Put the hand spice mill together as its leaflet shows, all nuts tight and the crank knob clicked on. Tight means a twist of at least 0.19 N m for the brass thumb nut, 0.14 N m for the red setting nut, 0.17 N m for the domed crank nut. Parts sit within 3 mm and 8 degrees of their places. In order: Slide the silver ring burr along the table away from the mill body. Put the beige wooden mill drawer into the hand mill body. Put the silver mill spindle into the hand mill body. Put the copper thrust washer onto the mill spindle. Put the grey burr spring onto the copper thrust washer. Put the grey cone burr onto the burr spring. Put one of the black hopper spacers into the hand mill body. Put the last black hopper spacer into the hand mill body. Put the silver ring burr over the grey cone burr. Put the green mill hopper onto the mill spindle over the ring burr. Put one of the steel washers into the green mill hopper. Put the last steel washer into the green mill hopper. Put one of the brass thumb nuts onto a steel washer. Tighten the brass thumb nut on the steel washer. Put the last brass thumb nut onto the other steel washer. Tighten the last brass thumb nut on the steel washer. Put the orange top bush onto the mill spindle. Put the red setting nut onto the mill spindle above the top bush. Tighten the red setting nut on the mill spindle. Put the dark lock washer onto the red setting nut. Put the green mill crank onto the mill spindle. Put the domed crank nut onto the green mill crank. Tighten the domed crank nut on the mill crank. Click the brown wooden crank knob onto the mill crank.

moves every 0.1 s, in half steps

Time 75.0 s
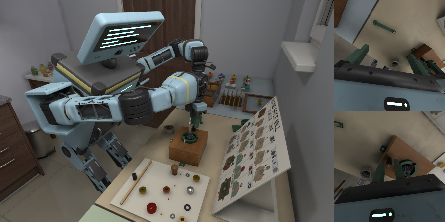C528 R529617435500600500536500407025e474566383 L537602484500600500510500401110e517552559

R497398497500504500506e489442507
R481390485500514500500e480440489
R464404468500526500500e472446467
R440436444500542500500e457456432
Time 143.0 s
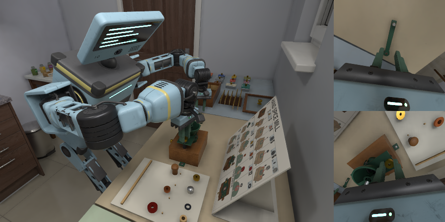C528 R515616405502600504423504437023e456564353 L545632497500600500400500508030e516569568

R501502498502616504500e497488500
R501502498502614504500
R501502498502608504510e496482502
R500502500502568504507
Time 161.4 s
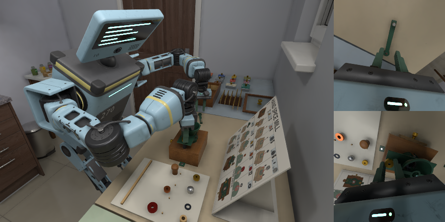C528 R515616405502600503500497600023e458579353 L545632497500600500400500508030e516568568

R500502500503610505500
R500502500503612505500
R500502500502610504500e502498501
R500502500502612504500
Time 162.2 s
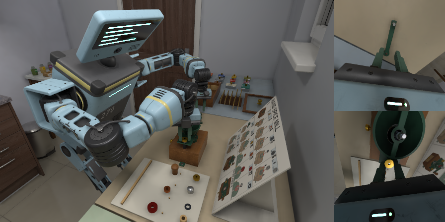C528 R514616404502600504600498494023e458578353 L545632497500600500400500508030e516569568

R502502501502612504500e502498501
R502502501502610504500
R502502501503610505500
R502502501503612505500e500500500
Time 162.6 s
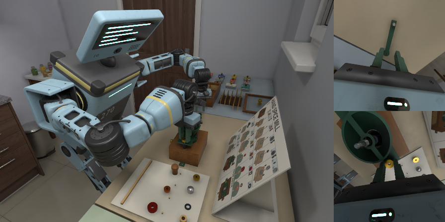C528 R514616405502600503564501423023e458578353 L545632497500600500400500508030e516569568

R502502501505612504500
R502502501503606503500
R502502501502568504500
R500502500500528503500
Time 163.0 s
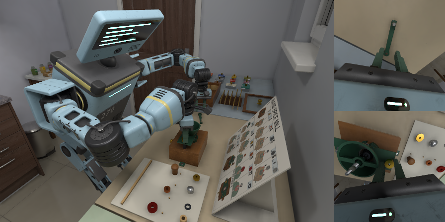C528 R515616405502600503501503400025e458578353 L545632497500600500400500508030e516569568

hold
hold
R500500500500502500510
R500500500500500500504
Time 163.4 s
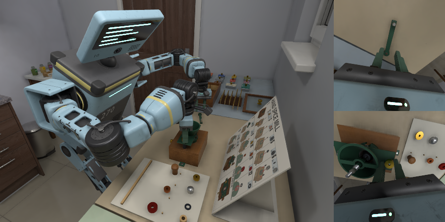C528 R515616405502600503498503400027e458578353 L545632497500600500400500508030e516569568

hold
hold
hold
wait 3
R499484502
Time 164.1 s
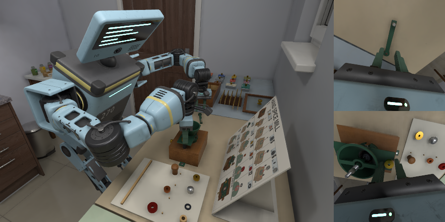C528 R515616404502600503498503400028e458578353 L545632497500600500400500508030e516569568

R499470502500500500512
R500458500501500498500e498468499
R504458498501496498500e497458500
R508466493501480498500e496460499
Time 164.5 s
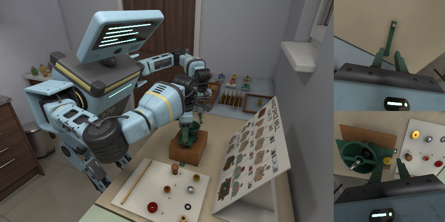C528 R514610403501600503499503400040e458573353 L545632496500600500400500508030e516568568

R512494479501462498500e492488491
R517522454500440500500e490510487
R519530438500422500500e489516486
R521530432498412499500e486514486
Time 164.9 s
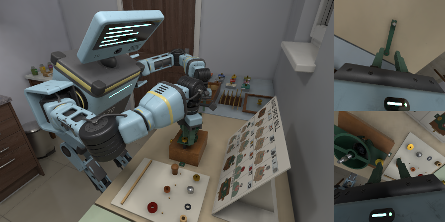C528 R518611395500600503540503408040e456572351 L545632497501600500400501508030e516569568

R521540432496408499500e487520487
R523534434497408497500e489516488
R522538438497414497500e490518490
R518544450497434497500e493518492
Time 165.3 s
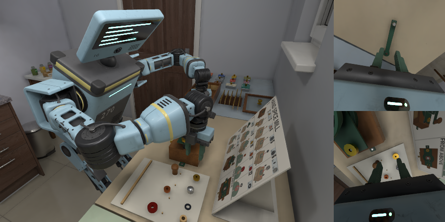C528 R522620381500600501587501452040e454576349 L545633497500600500400500508030e516569568

R511550468498454499500
R504548485498476499500
R502536494
R500522500500498500500
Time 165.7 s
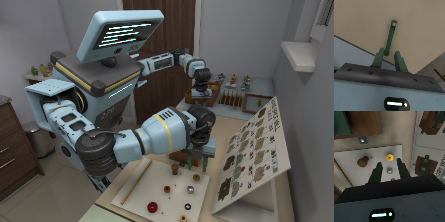C528 R524629377500600500596500471040e453581348 L545632497500600500400500508030e516569568

hold
hold
hold
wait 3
R500508500500490500500
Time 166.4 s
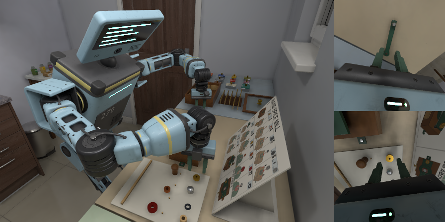C528 R523630377500600500596500472040e453581348 L545632497500600500400500508030e516569568

R501520498500478500500
R501536498500476500500
R500544500500480500500
R500538500500488500500
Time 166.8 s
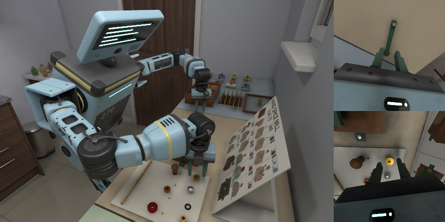C528 R524637376500600500599500487040e453585348 L545632497500600500400500508030e516569568

R500524500
R500512500
hold
hold
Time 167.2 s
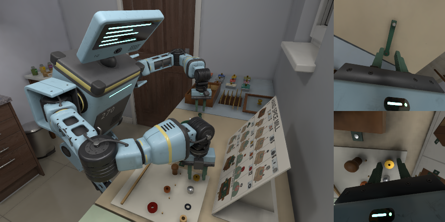C528 R524640376500600500599500489040e452586348 L545632497500600500400500508030e516569568

R500500500498500499474
hold
hold
hold
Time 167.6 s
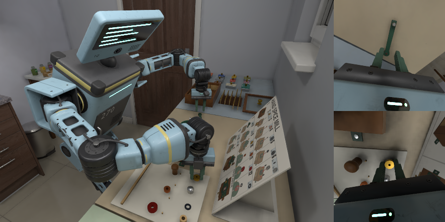C528 R524640377501600500599499489023e452586348 L545632497500600500400500508030e516569568

hold
hold
R500482500
R500462500
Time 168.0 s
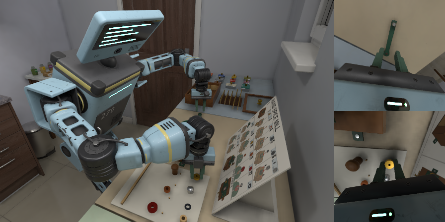C528 R524638376501600500599499489023e452586348 L545632497500600500400500508030e516569568

R500430500e501462498
R500406500e504450501
R501386498e506442505
R502386501500498503500e507442511
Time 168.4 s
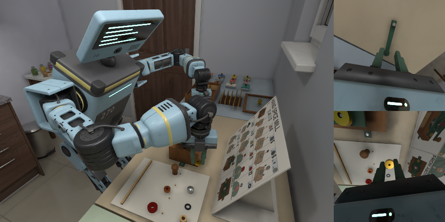C528 R524617376501600500599499489023e453576348 L545632497500600500400500508030e516569568

R502386510500492503500
R502394520500480500500e514434521
R503416541500454500500e514438527 Le499502502
R504446562500430500500e524462535
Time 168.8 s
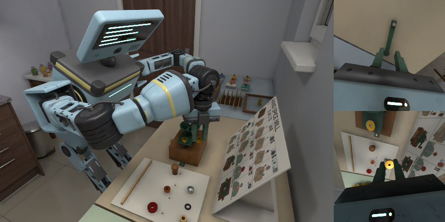C528 R524597383500600500599500513023e456563352 L545632497500600500400500508030e516569568

R507476578500414500500e527482537
R509494584500408500500
R508498586500406500500e530492542
R506500588500404500500e526482544
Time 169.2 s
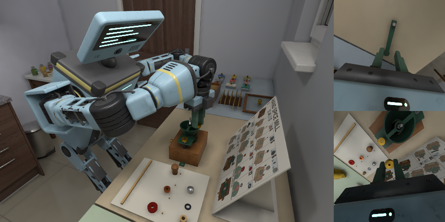C528 R526595401500600499569500573023e462560361 L545632497500600500400500508030e516569568

R506502588500404500500e525486546
R506502588500404500500e528494551
R506500588503404500500e528502551
R506500588503404500500e530502558
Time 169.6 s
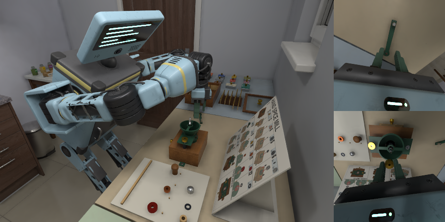C528 R527595420500600500504500600023e468559372 L545632497500600500400500508030e516569568

R506506585501406498500e529508557
R507520578498414499500e522514552
R506544559500434500500e520522539
R503572538500456500500e511538514
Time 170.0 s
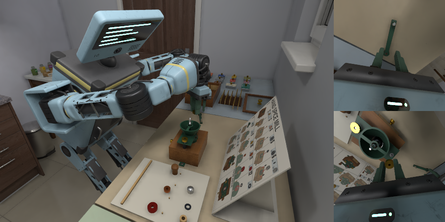C528 R529602434500600499451501587023e473562383 L545633497500600500400500508030e516569568

R501564518501478498500
R499548504
R500522500
hold
